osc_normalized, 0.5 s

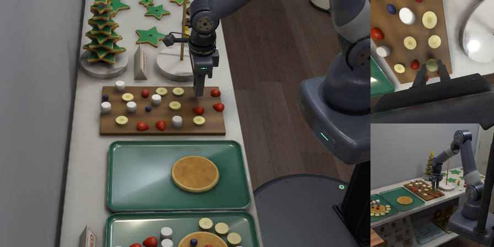R 450 -130 51, -1 0 -100, -26 -97 0, 29. Base. Camera 987 1022 1081, -30 -68 -68, -93 36 5

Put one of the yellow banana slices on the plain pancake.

[0.037, 0.261, 0.242, -0.001, -0.001, -0.080, 0.48, 0.000, 0.000, 0.000]
